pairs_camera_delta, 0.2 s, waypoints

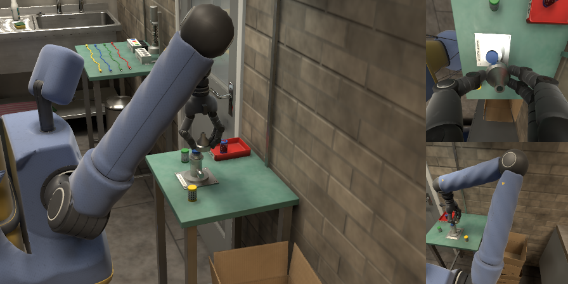R -36 2 1727, 3 90 44, 95 -17 28, 41, tips 0 -32 175, 15 32 178, -15 31 178. Camera 1789, 1 -90 -43

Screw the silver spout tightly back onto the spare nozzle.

position x=-16 y=-11 z=+15 rotation rx=+0.0 ry=-3.2 rz=-1.5 grip=-15 thumb thumb_x=+0 thumb_y=+39 thumb_z=-18 index index_x=+0 index_y=-34 index_z=-13 middle middle_x=+0 middle_y=-32 middle_z=-12
